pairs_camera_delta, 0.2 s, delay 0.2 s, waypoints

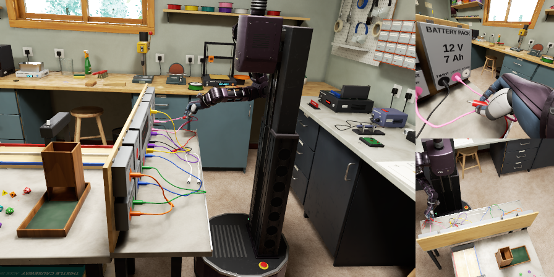R -112 -115 1578, -57 82 11, -47 -43 77, 3, tips 13 28 105, 14 48 106, 5 38 54, -8 36 48, -19 35 44. Base. Camera 611, 6 -93 -38

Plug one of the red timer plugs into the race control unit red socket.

position x=+3 y=-41 z=-17 rotation rx=+0.2 ry=-0.3 rz=+0.1 grip=-3 thumb thumb_x=+0 thumb_y=+9 thumb_z=-2 index index_x=+1 index_y=-8 index_z=-3 middle middle_x=+0 middle_y=+0 middle_z=+0 ring ring_x=+0 ring_y=+0 ring_z=-1 little little_x=+1 little_y=+0 little_z=-1 | base forward=+0 left=-1 turn_left=+0.0
